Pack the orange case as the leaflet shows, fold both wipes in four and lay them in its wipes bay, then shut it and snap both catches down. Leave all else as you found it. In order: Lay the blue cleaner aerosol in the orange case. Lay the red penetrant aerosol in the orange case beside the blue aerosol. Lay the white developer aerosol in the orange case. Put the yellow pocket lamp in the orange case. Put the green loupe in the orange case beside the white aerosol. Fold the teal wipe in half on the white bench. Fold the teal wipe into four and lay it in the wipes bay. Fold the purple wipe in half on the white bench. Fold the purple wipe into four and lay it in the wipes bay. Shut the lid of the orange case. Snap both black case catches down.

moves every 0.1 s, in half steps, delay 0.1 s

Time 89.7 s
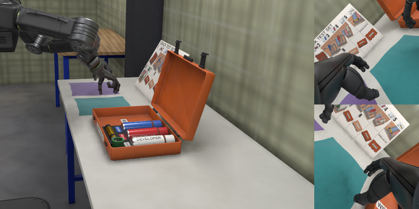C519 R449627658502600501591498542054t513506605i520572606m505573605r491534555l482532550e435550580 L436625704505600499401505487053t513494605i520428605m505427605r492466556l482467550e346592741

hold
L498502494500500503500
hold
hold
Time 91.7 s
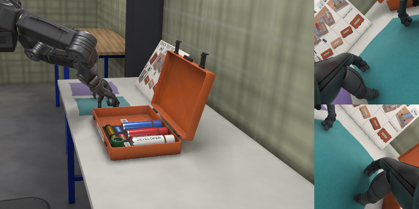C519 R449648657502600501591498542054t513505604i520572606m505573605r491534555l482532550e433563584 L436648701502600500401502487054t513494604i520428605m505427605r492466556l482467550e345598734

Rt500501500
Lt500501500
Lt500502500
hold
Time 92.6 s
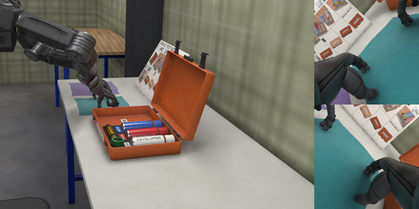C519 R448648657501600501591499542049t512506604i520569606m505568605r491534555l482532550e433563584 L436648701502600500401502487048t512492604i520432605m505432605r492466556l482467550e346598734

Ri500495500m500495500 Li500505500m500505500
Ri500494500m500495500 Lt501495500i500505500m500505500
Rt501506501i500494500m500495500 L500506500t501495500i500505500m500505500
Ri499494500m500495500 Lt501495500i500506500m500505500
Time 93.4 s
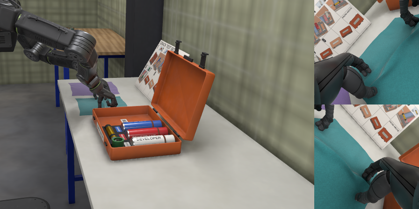C519 R448648657501600501591499542036t512509605i520557606m505557605r491534555l482532550e433563584 L436648701502600500401502487032t512488604i520443606m505443605r492466556l482467550e346598733

R500508497t501507500i500493500m500495500 Lt501494500i500506500m500505500
Ri500493499m500495500 Lt501493500i500507500m500505500
Rt500507500i500493499m500495500 Lt500494500i500507500m500505500
Rt500507500i500493500m500495500 Lt500493500i500507499m500505500
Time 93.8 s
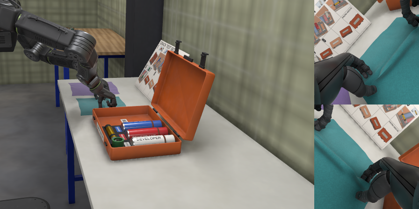C519 R449648657502600501591498542025t512512605i520550606m505551605r491534555l482532550e433563584 L436648701502600500401502487023t512484605i520450606m505449605r492466556l482467550e346598734

Rt500507500i500495500m500495500 Lt500493500i500508499m500505500
Rt500508500i500494499m500495500 Lt500492500i500507499m500505500
Rt501508500i500494498m500494500 Lt500492500i499506499m500505500
Rt501509500m500494500 Lt501491500m500506500
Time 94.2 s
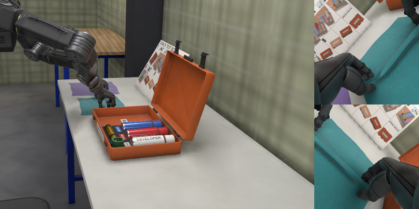C519 R448648657501600501591498542016t512515605i520543606m505545606r491534555l482532550e433563584 L436648701502600500401502487011t512480605i521458606m505455606r492466556l482467550e346598734

Rt501510499m500494499 Lt501491499m500506500
Rt501510500m500496500 Lt501491499i500501500
Rt501510500 Lt501494499m500502499
Lt502484496i499504498m499505497r500500499l500500499
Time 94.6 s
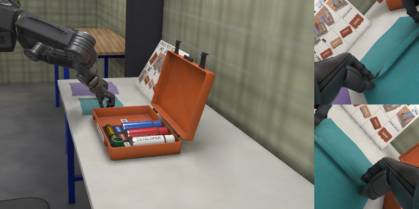C519 R448648657501600501591498542004t512521605i520538604m506539605r491534555l482532550e433563584 L436648701502600500401502487002t512476606i520461604m506460606r492466556l482467550e346598734

Rt501511499 Lt503476492i496509496m498510494r500500497l500500498
Rt501512499 Lt503471488i495512494m498512492
Rt501509499i500501501 Ll501500498
Rt502515495i498498499m499495496r500500499 Lm498511493r500500498l501500498
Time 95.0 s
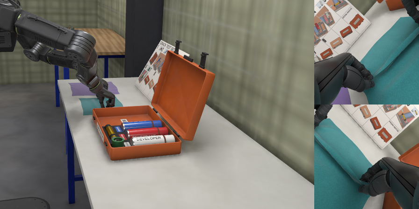C519 R448648657502600501591498542001t512526606i520539604m506539606r491534555l482532550e433563584 L436648701502600500401502487000t512473605i517461604m505461605r492466554l482467549e346598733

Rt503525491i496492497m498490494r500500497l501501498 Lr500500498
Rt504531487i495488495m497487492 Lr500500498l500500498
Lr500500498l500500498
Rr500500498l500500498 Lr500500498
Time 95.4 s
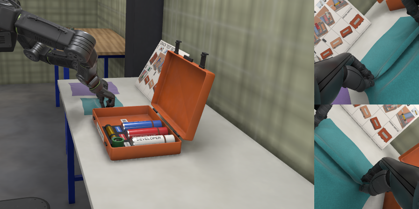C519 R448648657502600501591498542000t512527606i520538604m506539606r492534553l483533548e433563584 L436648701502600500401502487000t513472605i519462604m505462605r492467551l482467546e346598734

Rr500500498 Lr500500498l500500498
R502508499r500500498l500500498 L500506500r500500498
R502506499r500500498l500500498 L500504500r500499498l500499498
Rr500500498
Rr500500498l500501498
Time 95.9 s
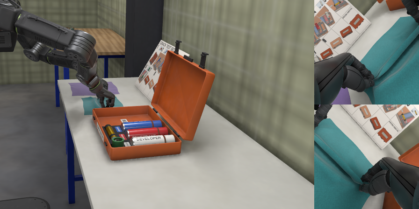C519 R448648657502600501591498542000t512528606i520539604m506539606r492534550l482533545e433563584 L436648701502600500401502487000t513472605i519462604m505462605r492466548l482466544e346598734

Rr500501498 L498504501r500499499l500499499
hold
R500496497l500501499 L498496501
R500482497r500501499 L498480501r499499500
R502468499 L498466501
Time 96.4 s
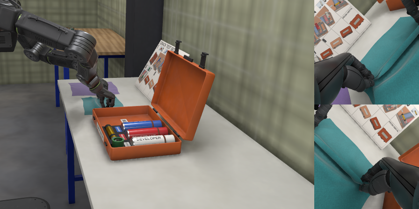C519 R448648657502600501591498542000t512528606i520539604m506539606r492535548l482534544e433563583 L436648701502600500401502487000t513472605i519462604m505462605r492465547l482465543e345598734

R499460498 L497458500
R496466498r500501499e507476495 L496464498
R496478498
Lr500499499
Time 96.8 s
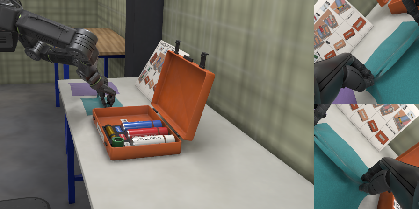C519 R449643657502600501591498542000t512528606i521539605m506539606r492535547l482535543e433560582 L436643701502600500401502487000t513471604i519462604m505462605r491464547l482465543e345597735

hold
hold
hold
hold
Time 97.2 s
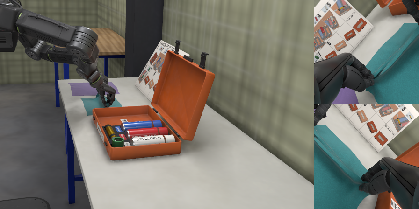C519 R449642657502600501591498542000t512528606i521539605m506539606r492536547l482535543e434558582 L436642701502600500401502487000t514470604i519462604m505462605r491464547l482465542e346597735

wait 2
R500476500 L500474500
R506450501 L506450501
R518426505 L519426506e530478515
R533418509e511444495 L533418509e545472512
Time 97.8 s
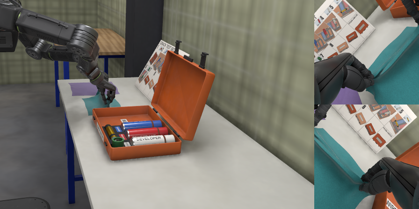C519 R449637657502600501591498542000t512528606i521539605m506539606r492536547l482535543e434557581 L437637701502600500401502487000t514470604i519462604m505462605r491464547l482465542e346596736

R549416514e510440500 L549416514
R560420516e509442509 L560420516
R563426517 L563426517
R560430516 L560430516e562462501
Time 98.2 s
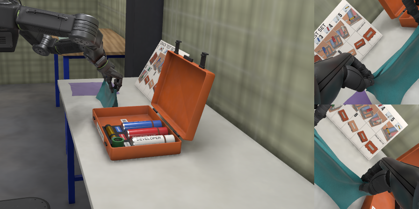C519 R458624659502600501591498542000t512528606i521539605m506539606r492536547l482535543e436547581 L445623704502600500401502487000t514470604i519462604m505462605r491464547l482465542e354591738

R551440513 L551440513e556454510
R540450511 L540450511e546450514
R523468506 L525468507e530464511
hold
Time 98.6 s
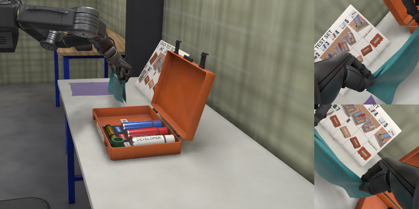C519 R467614662502600501591498542000t512528606i521539605m506539606r492536547l482535543e436540582 L454614706502600500401502487000t514470604i519462604m505462605r491464547l482465542e364584739

hold
R499498498
hold
hold
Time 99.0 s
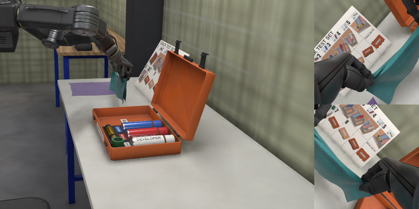C519 R467613662502600501591498542000t512528606i521539605m506539606r492536547l482535543e436539582 L455613706502600500401502487000t514470604i519462604m505462605r491464547l482465542e365582740

hold
L497498500
hold
hold
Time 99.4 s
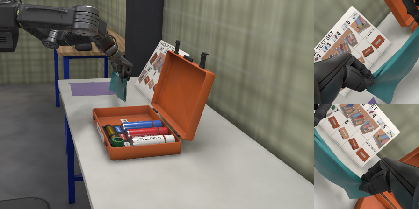C519 R468613662502600501591498542000t512528606i521539605m506539606r492536547l482535543e436539582 L455613706502600500401502487000t514470604i519462604m505462605r491464547l482465542e365582740

hold
hold
hold
hold
hold
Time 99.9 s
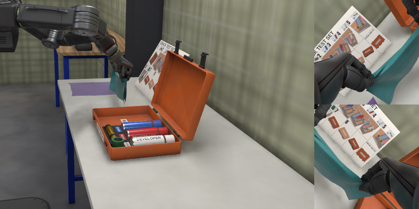C519 R468613662502600501591498542000t512528606i521539605m506539606r492536547l482535543e436539582 L455613706502600500401502487000t514470604i519462604m505462605r491464547l482465542e365582740

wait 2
R489522495503500493500 L489520498501500492500
R478544493507500485500 L478542493503500483500
R463560489509500479500 L463560489504500478500
R451562486512500475500 L452564487503500473500
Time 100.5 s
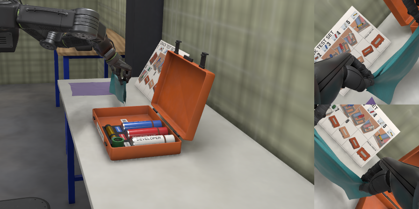C519 R466617661507600503591493542000t512528606i521539605m506539606r492536547l482535543e436542581 L453617706507600501401507487000t514470604i519462604m505462605r491464547l482465542e363584740

R441562482513500474500e490566485 L440562484504500471500
R435560480514500471500e486568488 L434560483504500468500
R432558479514500471500e483572490 L430558481504500468500
R429558479514500471500e480576492 L429558479504500468500
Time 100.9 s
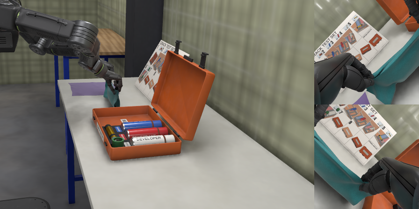C519 R457627659522597510588476540000t512528606i521539605m506539606r492536547l482535543e435553579 L444627704524597503404524487000t514470604i519462604m505462604r491464547l482465542e349591741

R429558479515500470500e473584492 L429558479504500468500
R430558481515498470500e462596488 L429558479504500468500
R430556481515498470500e449606480 L430558481504500468500
R430556481514500471500e434614473 L430556481504500468500
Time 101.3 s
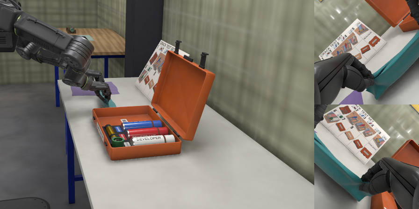C519 R446637656538591518582458538000t512528606i521539605m506539606r492536547l482535543e431566577 L433637700542591506410542488000t514470604i519462604m505462604r491464547l482465542e333597738

R437550480512500472500e425610467 L437552480504500471500
R447544483510500476500e425594467 L447544483503500476500
R466530487e445562477 L466530490503500483500
L482516495
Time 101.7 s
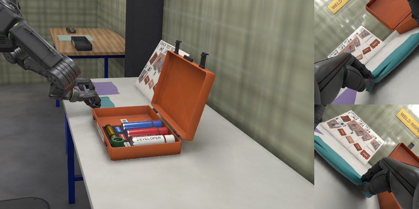C519 R437645653551583524575444535000t512528606i521539605m506539606r492536547l482535543e419584572 L424645697556583507418556489000t514470604i519462604m505462604r491464547l482465542e319602731

L494506499500500497500
hold
hold
hold
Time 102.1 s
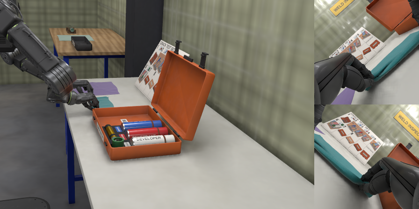C519 R436646653553582524574442534000t512528606i521539605m506539606r492536547l482535543e416588570 L423646697557581508419558489000t514470604i519462604m505462604r491464547l482465542e316603729

hold
R497498500t503525490i496493497m498491494r500500501 L497498500t501479492i497507497m499506496r500500501l500500501
R497496500t502508497i500507502m500507499r500498502l501499503e491508494 L497498500t500495498i501492502m500491501r500501504l501502502
Rt501487499i502525502m501526501r500498504l501498506e488510489 L497496500t499515500i503473503m501473502r500502506l501501504
R496494498t501479499i501528501m500528501r500498507l500499504 L496494498t499522500i502469501m500469501r500502507l500501504
R492492496t500475500i500524499m499522499e486510488 L493490497t499524500m500475499l500501503
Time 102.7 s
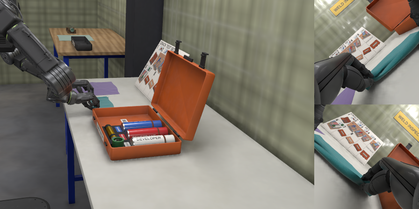C519 R435646653553581524574442534003t513531604i520546607m506546606r492534549l482534545e415589569 L423646697557581508419558489003t514470604i520455606m505454605r491465550l482467544e316603729

R489482495t500486500i499514498m499512499l500500501e486508483 L489482498t500513500i499486498m499488499r500501503l500500502
R481468491t500490500m499505499e477512470 L479466498t500509500i499495499
R475450488t500492500r500500501l501499502e472510461 L474448498503502500500m500499500r500500501l500500501
R474446491492490503500t500498500l500500501e477500457 L493442505511508505500t500501500l500500501
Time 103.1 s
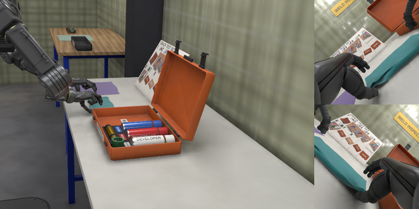C519 R434643652552582524574442534049t513509605i520570605m505570606r492534555l482533548e412590566 L421643697557581508419558489050t513492604i520429606m505429605r492466555l482467548e315602731

R481452497483482507500t500501500l500500501e489490459 L522446511521514512500t500499500l500500501
R487464502473474514500l500500501e495486469 L555462520531518520500l500500501
R489476508469472519500e507482483 L576476525536518524500
R488482511467472523500 L584484526537518528500l501500501
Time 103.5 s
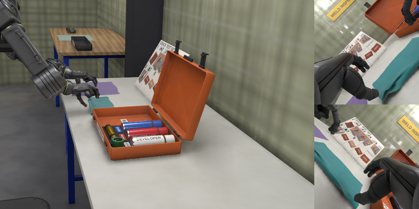C519 R430635651547585521573448545051t513507605i520571605m505570605r492534555l482533549e410590560 L423634699553584512416554500051t513493604i520429605m505429605r492466556l482467549e320598737

R486484515466474524500 L586488525533518530500
R486486515467474526500 L583490520531520534500
R484488516468476527500 L579492515527522535500
R485490518469476529500 L571492511521526537500
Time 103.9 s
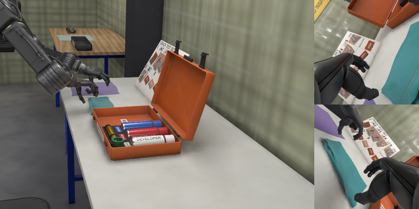C519 R428633653533594510570469564051t513508605i520571605m505570605r492533555l482533550e414585561 L437633704540588525409537518051t513492604i520429605m505429605r492466556l482467550e338593742

R487492516469474529500 L564492504515530536500
R488494518470474531500 L552492498510532535500
R489494520472472534500 L543492492504536534500
R491494521475472534500 L533492484500538532500
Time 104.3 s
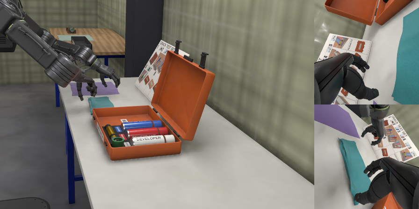C519 R426632656516599495563493578051t513508605i520571605m505570605r492533555l482533550e420580566 L449632705526592530408514536051t513492604i520429605m505429605r492466556l482467550e354586743

R492494520480470534500 L525492480496540529500
R495494521484468533500 L516492474494542526500
R496494522487464531500 L509490471492544523500
R500494524493460529500e523466530 L501490467489544520500
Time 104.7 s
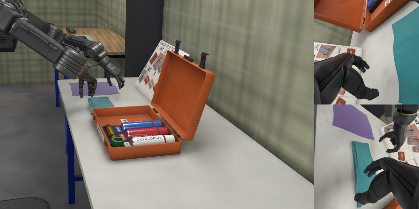C519 R424632659499599483547515587051t513508605i520571605m505570605r492533555l482533550e426574572 L453632702515596525417499556051t513492604i520429605m505429605r492466556l482467550e365578743

R503494525498458526500e521468527 L496490463487544519500
R508494526505456518500 L492492461485544518500
R513492525511456512500 L489492459484546516500
R516492523518456505500 L485492454485546513500
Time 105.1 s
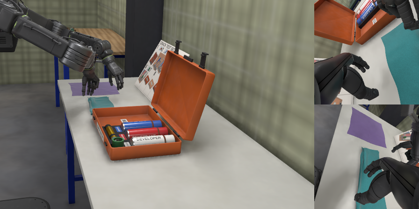C519 R424631663489597479522523595051t513508605i520571605m505570605r492533555l482533550e429569576 L453631696509598515435494576051t513492604i520429605m505429605r492466556l482467550e370574742

R516492523522458499500 L484490453484544511500
R518492522525458494500 L483492451485540510500
R518492522526460492500 L484494453487536509500
R516494523525464490500 L488496455489530508500
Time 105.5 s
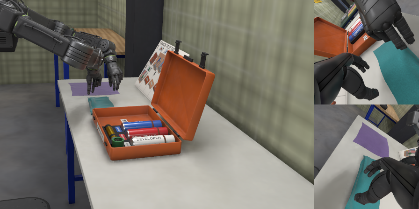C519 R427630667492599487497513599051t513508605i520571605m505570605r492533555l482533550e430568577 L451630689505600504457498590051t513492604i520429605m505429605r492466556l482467550e374574738

R512496524523470491500 L491496460492524506500
R505498528517474493500 L495498472
R501498529513480494500 L496498483497508502500
R499498523507486495500
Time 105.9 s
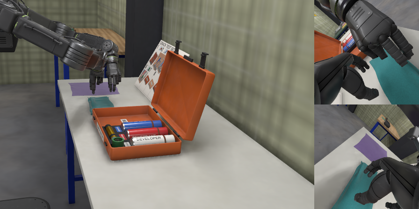C519 R430630672498600499478500598051t513508605i520571605m505570605r492533555l482533550e430569578 L450629682501600499471502596051t513492604i520429605m505429605r492466556l482467550e378575734

hold
hold
hold
hold
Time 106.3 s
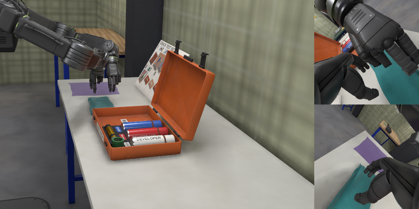C519 R430629675500600502472498596051t513508605i520571605m505570605r492533555l482533550e430570581 L449629681500600498472502596051t513492604i520429605m505429605r492466556l482467550e378575734

R496522498500502500500 L496520498
R493544497 L495544496502502499500
R490564497500504500500 L492564496502504499500
R489570498500506500500 L494570495502506499500e505524472
R492566499 L492566496e505522472
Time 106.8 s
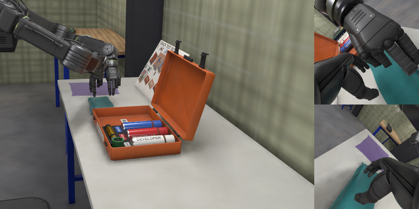C519 R430635675499600502473498596051t513508605i520571605m505570605r492533555l482533550e428573581 L449635681501600498473502596051t513492604i520429605m505429605r492466556l482467550e378578732

R494558499 L495558496500504500500e506518474
R496548498 L494548499e503518476
R496540498 L496540498e501516477
R497526500 L497524500e501510484
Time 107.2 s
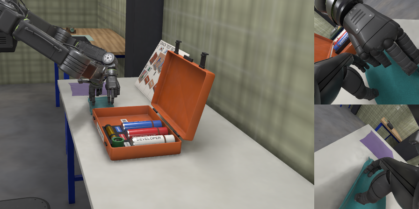C519 R429647675499600502475498597051t513508605i520571605m505570605r492533555l482533550e425579583 L448647680500600498476502597051t513492604i520429605m505429605r492466556l482467550e378582727

R497512500i500499500 L497512500
Rt500501500
hold
hold
